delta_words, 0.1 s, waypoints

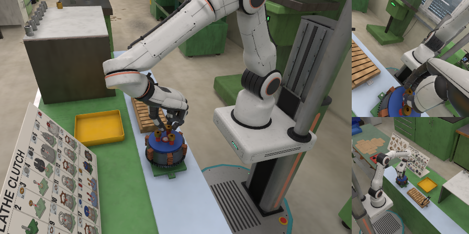R -10 521 667, 5 100 6, 83 -8 55, 14, tips 23 51 176, 34 84 178, 9 89 178, -14 60 80, -31 59 73. Base. Camera 1498, 2 59 81, 100 -4 0

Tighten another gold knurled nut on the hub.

R left 1 up 1 near 1 tipnear 1 cw 25 close 13t499501500i499499499m499498500r500499501l500500500 B500500500
